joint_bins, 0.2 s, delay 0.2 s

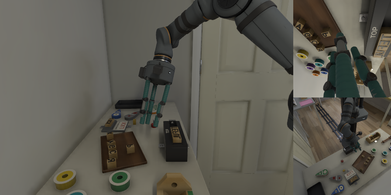R joints 29 5 33 82 1 83 -27, 587 -203 102, 17 36 -92, -62 -68 -38, 37. Torso joints 663. Base. Camera 459 311 320, 24 -94 -25, -97 -24 -4

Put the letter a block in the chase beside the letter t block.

115 135 124 135 129 107 168 73 128 128 128 128
